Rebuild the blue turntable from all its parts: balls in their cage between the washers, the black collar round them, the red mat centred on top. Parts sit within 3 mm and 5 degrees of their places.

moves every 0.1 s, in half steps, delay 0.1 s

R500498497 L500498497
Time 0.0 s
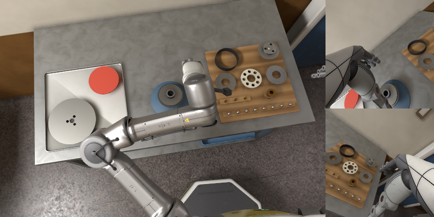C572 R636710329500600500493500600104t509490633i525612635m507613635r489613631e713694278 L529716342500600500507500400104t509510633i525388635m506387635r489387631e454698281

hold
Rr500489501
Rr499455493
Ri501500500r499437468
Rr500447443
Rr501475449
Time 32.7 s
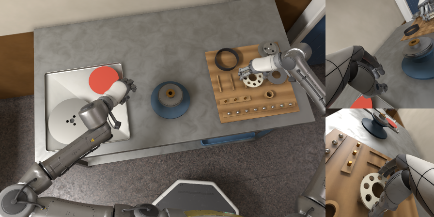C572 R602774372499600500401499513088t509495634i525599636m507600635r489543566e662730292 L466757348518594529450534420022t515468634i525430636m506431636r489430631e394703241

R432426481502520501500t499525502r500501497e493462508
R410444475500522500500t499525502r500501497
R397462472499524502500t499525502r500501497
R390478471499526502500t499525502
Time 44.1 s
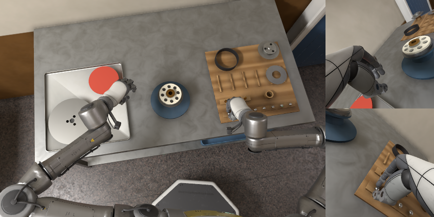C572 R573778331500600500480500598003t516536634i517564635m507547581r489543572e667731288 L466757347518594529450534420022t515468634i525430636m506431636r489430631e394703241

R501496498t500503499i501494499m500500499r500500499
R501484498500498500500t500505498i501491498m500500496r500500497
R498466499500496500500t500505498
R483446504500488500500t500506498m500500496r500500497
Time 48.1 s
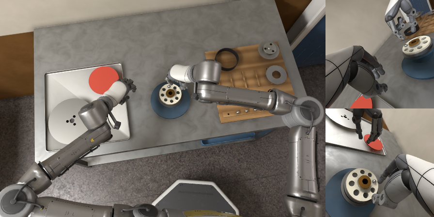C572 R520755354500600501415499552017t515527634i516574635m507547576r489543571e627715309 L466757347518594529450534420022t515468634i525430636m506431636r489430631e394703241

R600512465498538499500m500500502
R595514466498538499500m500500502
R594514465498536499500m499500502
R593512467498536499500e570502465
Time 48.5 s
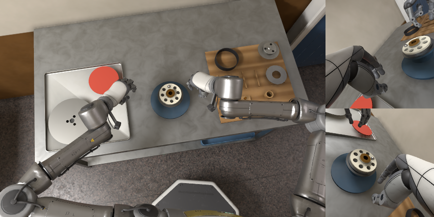C572 R540757347500600501432499573017t515527634i516574635m507547579r489543571e645718302 L465757347518594529450534420022t515468634i525430636m506431636r489430631e394702241

R593512467498538499500e570500462
R595512466498538499500e564502460
R598514466498538499500e565502456
R601518466498536499500
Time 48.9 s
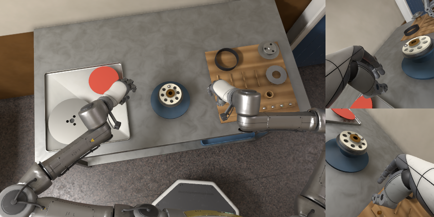C572 R559760340499600501453499589017t515527634i517574635m506547580r489543571e660718294 L466756347518594529450534420022t515468634i525430636m506431636r489430631e394703241

R600526465498534499500
R590536470498530499500
R575544475498526499500
R548546484498516499500
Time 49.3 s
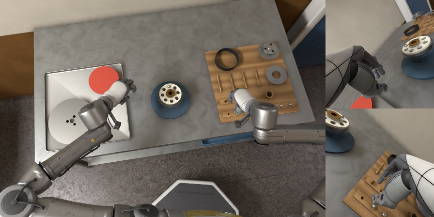C572 R578766334499600501475499597017t515527634i517574635m506547580r489543571e673722283 L466756347518594529450534420022t515468634i525430636m506431636r489430631e394703241

R525542490
R510528495498502499500
R503510497
hold
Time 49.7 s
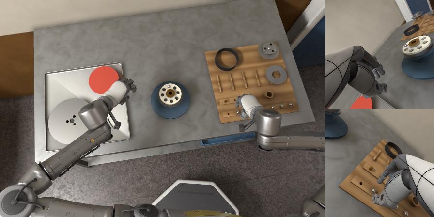C572 R583774332500600500480500598017t515527634i517574635m506547580r489543571e675726281 L466757347518594529450534420022t515468634i525430636m506431636r489430631e394703241

hold
R501510498t500501500i500499500
R501522498t501504500i500496500
R501522498
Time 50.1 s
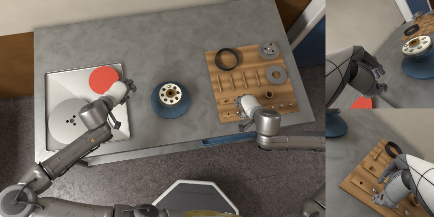C572 R583775332500600500480500598016t515528634i517574635m506547580r489543571e674727281 L466757347518594529450534420022t515468634i525430636m506431636r489430631e394703241

R503512497i500495500
R503504497t501503500i500495500
Ri500495500
Rt500503501i500495500
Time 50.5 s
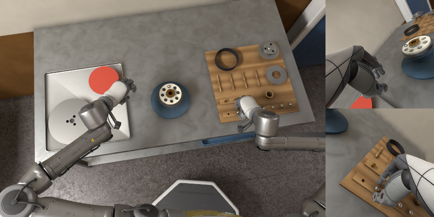C572 R583778332500600500480500598009t516532634i517568636m506547580r489543571e675729281 L466757347518594529450534420022t515468634i525430636m506431636r489430631e394703241

Rt500503501i500495500
Rt500503500i500495500
Rt501506500i500499500
Rt501506500
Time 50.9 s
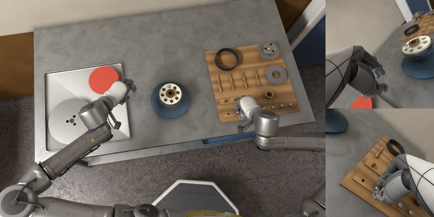C572 R583778332500600500480500598004t516535635i517564636m506547580r489543571e674729281 L466757347518594529450534420022t515468634i525430636m506431636r489430631e394703241

Rt500501500i500498500
Rt500503498i501492498m500500499
R500496500t500506497i502489496m501500496r500500497
R500482500t501506498i502490497
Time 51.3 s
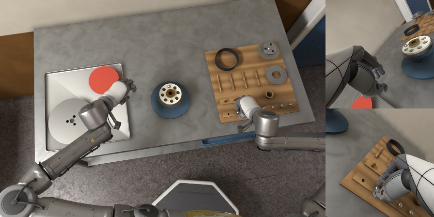C572 R583778332500600500480500598002t516537634i517563636m506547579r489543571e674729281 L466757347518594529450534420022t515468634i525430636m506431636r489430631e394703241

R496464499500502500500t501509498m500500497r500500497e494472510
R479444503500504500500t501509498m500500497r500500497e480460523 Le502500507
R458432509500504500500t501509498m500500497r500500497e460460540
R430434519501506498500t501509498m500500497r500500497e432466563
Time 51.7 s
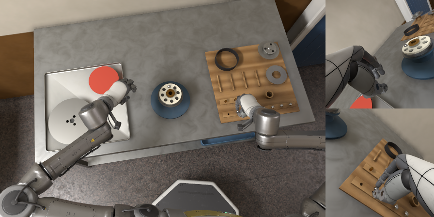C572 R580769333500600500482500598002t516537634i518562636m507547575r489543567e670721285 L466756347518594529450534420022t515468634i525430636m506431636r489430631e395702241

R410450525501508498500t501509498m500500497r500501497e409474574
R396464529500510500500e398476575
R393476526500510500500m500501497r500501498
R393478526502510501500
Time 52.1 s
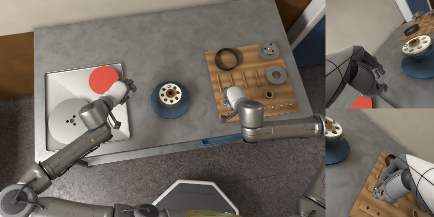C572 R561760339500600499488501599001t516537635i518562636m507547571r489544563e650716300 L465757348518594529450534420022t515468634i525430636m506431636r489430631e395702241

R391480527502510501500
R393482529502510501500r500501499
R391484527503510500500
R391484527503510500500e380484525
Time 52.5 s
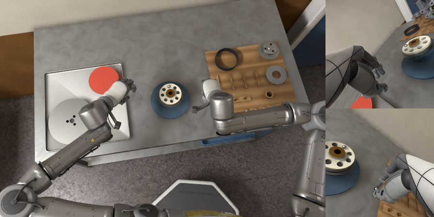C572 R538756345500600499495501600002t516537635i518562636m507548570r489545562e625714309 L466757347518594529450534420022t515468634i525430636m506431636r489430631e395702241

R391484527502510501500e382482517
R393482529503508503500e381484508
R396486529503508503500
R407500525
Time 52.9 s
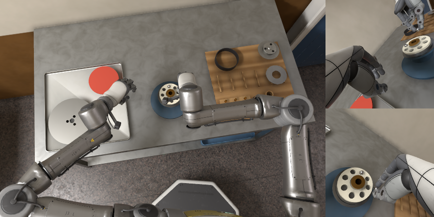C572 R515753351501600499502501600002t516537635i518562636m507548570r489546562e600710311 L466757347518594529450534420022t515468634i525430636m506431636r489430631e395703241

R425516519503504503500
R460530513
R488532505
R503520500
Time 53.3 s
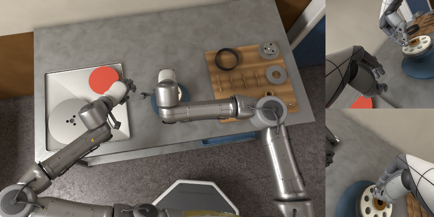C572 R501758355500600499505501600002t516537635i518562636m507548570r489546561e589714311 L465757347518594529450534420022t515468634i525430636m506431636r489430631e395702241

hold
hold
R501500498
hold
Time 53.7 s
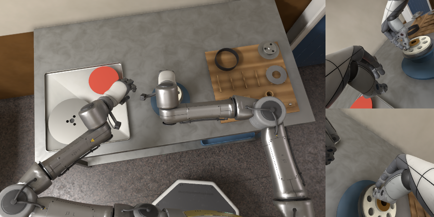C572 R501759355500600500505500600002t516537635i518562636m507548570r489546561e589715311 L466757347518594529450534420022t515468634i525430636m506431636r489430631e395702241

hold
Rt501504499i500496499
R503498497t500500499i500499500
Rt500499500i500501500
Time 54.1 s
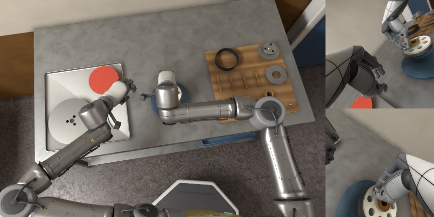C572 R502760355500600500505500600002t516537635i517562636m507548570r489546561e589715311 L466757347518594529450534420022t515468634i525430636m506431636r489430631e395702241

hold
Rt500499500i500501499
Rt500499500i500501500
Rt499495500i499506500m500500501
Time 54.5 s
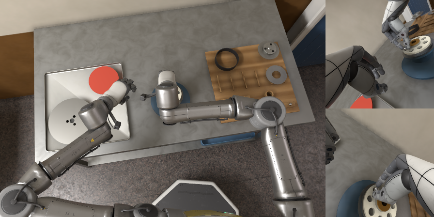C572 R502760355500600500505500600005t516535635i518563636m507548570r489546561e589715311 L466757347518594529450534420022t515468634i525430636m506431636r489430631e395702241

Rt499493500i499509500m500499505r500499505
R503486497t499493500i499509500m500500505r500498507
R507472495m500501504r500498507
R529470491500498500500m500501504r500499505e524482503
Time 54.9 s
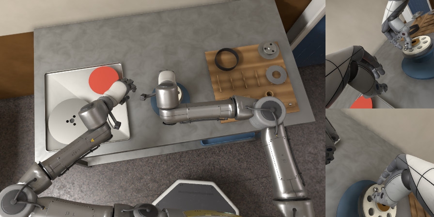C572 R502758355500600500505500600016t515528635i517572636m507548574r489544567e590713311 L466757348518594529450534420022t515468634i525430636m506431636r489430631e395702241

R557476486500496500500m500500502e557482504
R585488481500496500500t500500499m500500502r500500502
R600502476498494499500m500500502
R606508476498492499500
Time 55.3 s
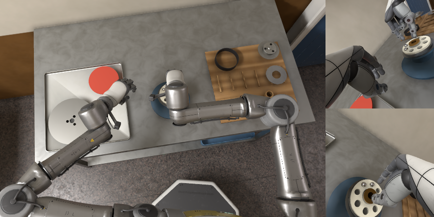C572 R512755352500600501503500600018t515527635i517574636m507548577r489543571e601711312 L466757347518594529450534420022t515468634i525430636m506431636r489430631e395702241

R607510474498492499500
R607510474498492499500m499499501
R607512474498492499500e609508475
R607512474498492499500m500499501
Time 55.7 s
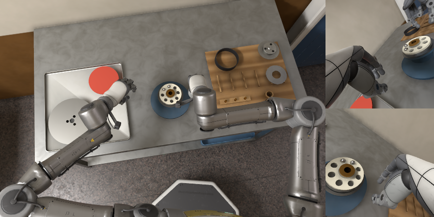C572 R536757347500600501496499600018t515527634i517574636m507548579r489543571e629715308 L466757347518594529450534420022t515468634i525430636m506431636r489430631e395702241

R607510474498490499500
R607510474498490499500m500500501
R606512476497492500500
R606512476497492500500e601508439
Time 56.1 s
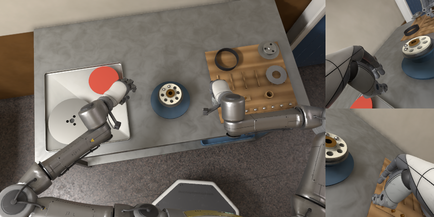C572 R558759342500600501489499599017t515527634i517574636m507547580r489543571e652718299 L466757347518594529450534420022t515468634i525430636m506431636r489430631e395702241

R606514473498492499500e600500431
R605516474500492500500
R602524474500492500500
R591532478498494499500
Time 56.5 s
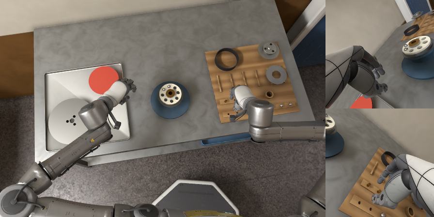C572 R580763337500600501483499599017t515527634i517574636m507547580r489543571e673719283 L466757347518594529450534420022t515468634i525430636m506431636r489430631e395702241

R575542481498496499500
R547544488
R524540494500498500500
R508524497
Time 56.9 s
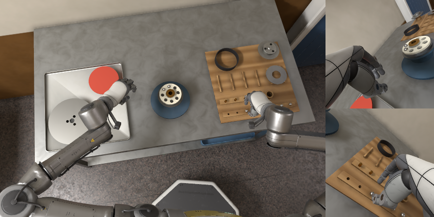C572 R593771334500600500481500598017t515527634i517574636m507547580r489543571e681723273 L466756347518594529450534420022t515468634i525430636m506431636r489430631e395702241

hold
hold
hold
hold
hold
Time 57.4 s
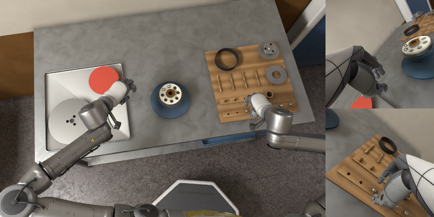C572 R593774334500600500480500598017t515527634i517574636m507547580r489543571e681724273 L466757347518594529450534420022t515468634i525430636m506431636r489430631e395702241

R500500500
hold
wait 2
R500510497t500502500i500495499
R500522497t501504501i500493500
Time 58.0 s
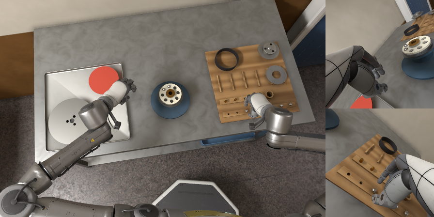C572 R593774334500600500480500598017t515528634i517573636m507547580r489543571e681725273 L466757347518594529450534420022t515468634i525430636m506431636r489430631e395702241

R501522498
R501512498t501504500i500495500
Rt501505500i501493500
Rt501505500i501493500
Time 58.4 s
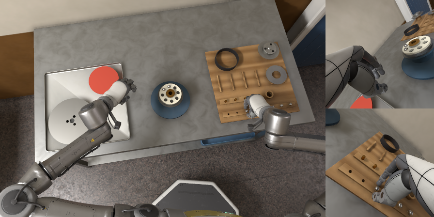C572 R593778334500600500480500598007t516533634i517565636m507547580r489543571e681727273 L466757347518594529450534420022t515468634i525430636m506431636r489430631e395702241

Rt501504500i501494500
Rt501505500i500499499
Rt500501500i500497499
Rt500505499i501491498m500500499r500500499
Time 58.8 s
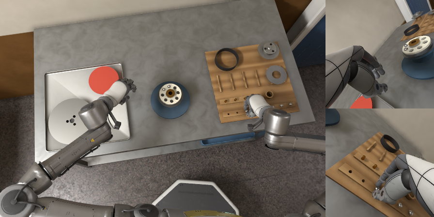C572 R593778334500600500480500598003t516536635i517563636m507547580r489543571e681727273 L466757347518594529450534420022t515468634i525430636m506431636r489430631e395702241

Rt501507498i502488497m500500496r500500497
R501496498t501507498
R500482497500498500500t500507498m500500497r500500497
R497464497500496500500t501507498i501491497m500500497r500500497
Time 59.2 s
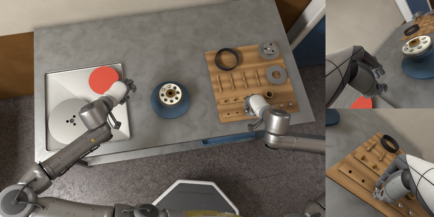C572 R593776334500600500480500598002t516536635i518561636m507547577r489543568e681726273 L466757347518594529450534420022t515468634i525430636m506431636r489430631e395702241

R479444500500488500500t501508497m500500497r500500497e488458514
R456432502500482500500t501508497m500500497r500500497
R427436505500474500500m500500497r500501497
R406450508500468500500
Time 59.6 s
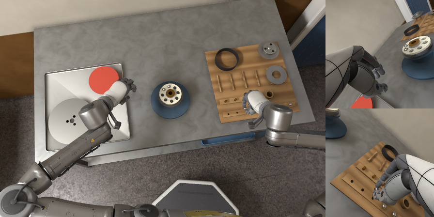C572 R584764334500600500468500595003t516535634i518560636m507547573r489544564e676718279 L466756347518594529450534420022t515468634i525430636m506431636r489430631e394702241

R394464509500464500500t501508498m500500497r500501498
R390472508499462502500
R390480508500460503500t501508498m500501498r500501499e423492561
R391482506502460501500
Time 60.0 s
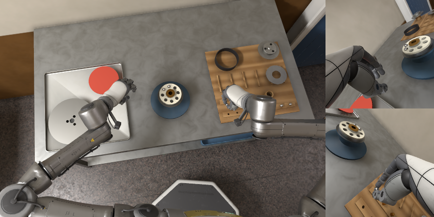C572 R561759337501600499444501583003t516535634i518560636m507548570r489545562e662716292 L466757348518594529450534420022t515468634i525430636m506431636r489430631e395702241

R393484508502460501500
R391482509500460503500
R390484508500462503500
R390484508502464501500
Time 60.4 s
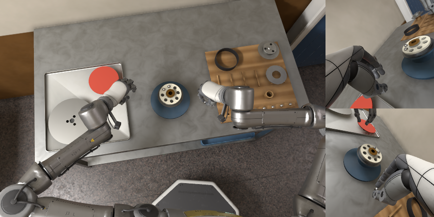C572 R538755339501600499422501563003t516535634i518560636m507549570r489545562e644714303 L466757347518594529450534420022t515468634i525430636m506431636r489430631e395702241

R387484508502466501500
R389486509500468503500e402490531
R403500508502474504500
R423516507503482503500
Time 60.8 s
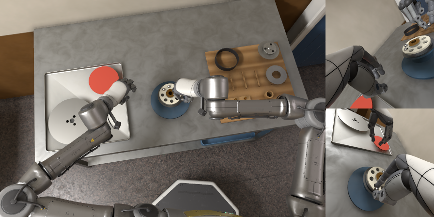C572 R515754340501600499410501544003t516535634i518560636m507549570r489545562e624712310 L465757347518594529450534420022t515468634i525430636m506431636r489430631e395702241

R458528503
R486532501502498501500
R503522500
R504508498
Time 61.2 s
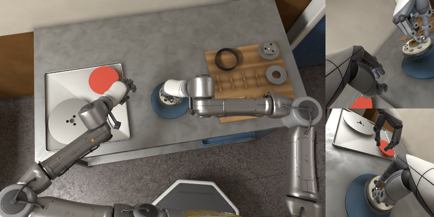C572 R509759341501600500408501540003t516535634i518560636m507549570r489545562e618716311 L466757347518594529450534420022t515468634i525430636m506431636r489430631e395702241

hold
hold
R501500498t501506498i501494498
Rt500502500i500498500
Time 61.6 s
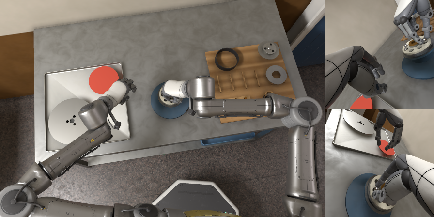C572 R509760341500600500408500540003t516535634i518560636m507549570r489545562e618716311 L465757347518594529450534420022t515468634i525430636m506431636r489430631e395702241

R503500497t500499500i500501500
hold
Rt500499500i500501500
Ri500501500
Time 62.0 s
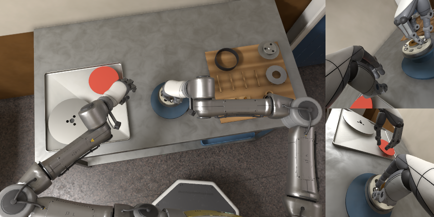C572 R509760341500600500409500540006t516533634i518562636m507549570r489545562e619716311 L466757347518594529450534420022t515468634i525430636m506431636r489430631e395702241

Rt500497500i500503500
R501496498t499494500i499510499m500500502r500499503
R501486498t498491499i498516498r500499505
R507474498t499494500i498512499m500498505r500499506
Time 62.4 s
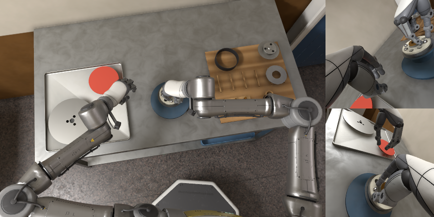C572 R509760341500600500409500540013t515529634i517567636m507549571r489545564e619716311 L466757347518594529450534420022t515468634i525430636m506431636r489430631e395702241

R531470495500506500500t500498500i499504500m500499504r500499506
R559474493500514500500t500501500
R586488493500520500500t500503500m500500502
R602500493500524500500i500498500m500500502r500500501
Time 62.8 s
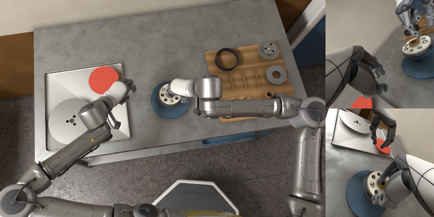C572 R517754341500600500411500546019t515526634i516575635m507547575r489543570e624714310 L465757347518594529450534420022t515468634i525430636m506431636r489430631e395702241

R607508492499528502500m500500502
R609510491500532500500m500500502e590502464
R609512491498534499500m500500502
R607512490498534499500m500500502
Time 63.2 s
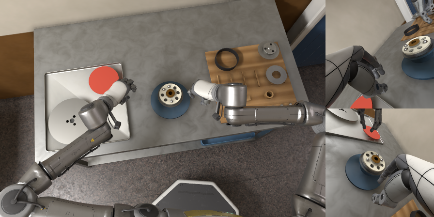C572 R542757339499600501425499566017t515528634i516574635m507547577r489543571e648715301 L466756347518594529450534420022t515468634i525430636m506431636r489430631e395702241

R609512491498536499500m500500502
R610512492498536499500m500500502
R610512492498536499500
R609512491498536499500
